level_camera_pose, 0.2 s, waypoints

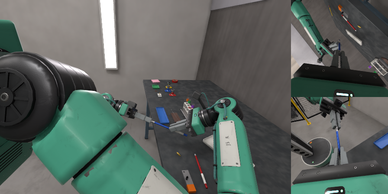R 129 361 447, -74 60 29, 34 -3 94, 7. L 31 353 483, 92 18 -33, 16 61 78, 7. Camera 517, 2 45 89, 100 -5 0
R532590362426560529534497594007 L508588371592518467516561578007

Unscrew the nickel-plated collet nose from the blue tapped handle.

R532590362425560529534497594000 L508588371592518467516561577022
